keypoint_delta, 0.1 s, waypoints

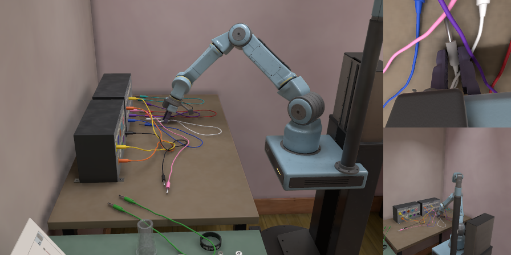R -111 733 1628, -41 91 -10, -25 0 97, 14. Base. Camera 748, 1 43 90, 100 -1 0

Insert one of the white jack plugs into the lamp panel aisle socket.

R500500504496500514504500487 B500500500
